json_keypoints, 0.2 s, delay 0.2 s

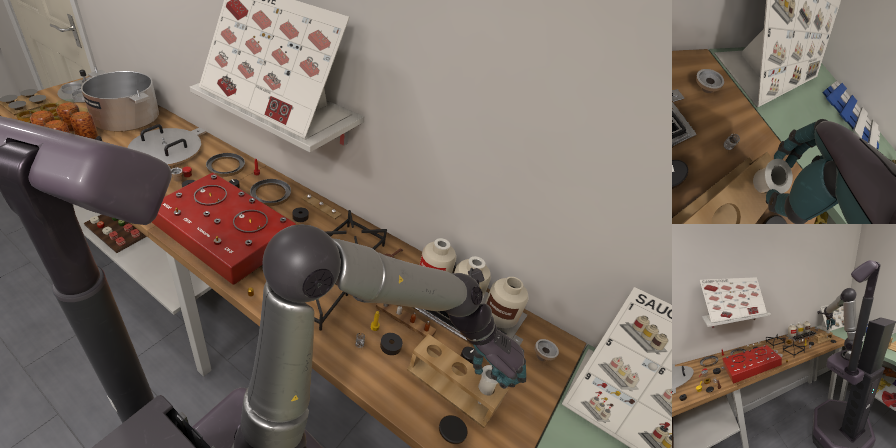R 471 -212 123, -1 0 -100, 35 -94 0, 33, tips 15 21 124, 25 69 126, 6 69 125, -10 40 63, -21 39 57. Base. Camera -149 -268 942, 60 47 -65, 65 -76 5
{"arm": {"points": [471.7, -212.1, 242.8, 461.8, -187.0, 122.9, 480.4, -237.0, 122.7], "thumb": [14.6, 20.6, 124.1], "index": [24.6, 68.8, 125.9], "middle": [6.0, 68.9, 124.9], "ring": [-9.6, 40.2, 63.2], "little": [-21.0, 39.4, 56.8]}, "base": [0.0, 0.0, 0.000]}

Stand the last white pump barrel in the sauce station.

{"arm": {"points": [471.7, -212.1, 311.6, 465.2, -196.1, 191.6, 477.1, -228.0, 191.6], "thumb": [16.7, 39.5, 119.5], "index": [22.6, 55.8, 122.9], "middle": [6.0, 60.9, 123.0], "ring": [-9.6, 40.2, 58.7], "little": [-21.0, 40.4, 53.9]}}
